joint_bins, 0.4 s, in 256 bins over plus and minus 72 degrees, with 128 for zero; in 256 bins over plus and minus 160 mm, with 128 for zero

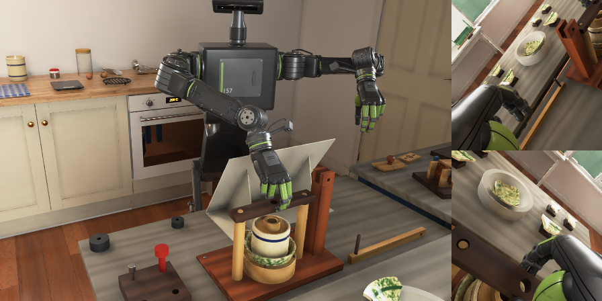R joints 95 12 -109 59 -99 46 -140, 666 -26 985, 0 0 -100, 96 30 0, 33, tips 15 23 124, 24 70 125, 7 70 125, -10 43 56, -22 42 50. L joints 93 87 -77 127 79 -71 34, 410 336 1099, 0 0 -100, -99 14 0, 54, tips 15 -12 124, 24 -81 126, 6 -82 125, -10 -40 66, -22 -39 60. Torso joints 465. Base. Camera 1516 -327 1483, -91 18 -37, 18 98 3

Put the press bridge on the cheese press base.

127 128 127 127 127 127 129 47 128 128 128 128 128 128 128 128 128 128 128 128 128 128 128 128 128 128 128 128 128 128 145 128 128 128 128 128 128 128 128 128 128 128 128 128 128 128 128 128 128 128
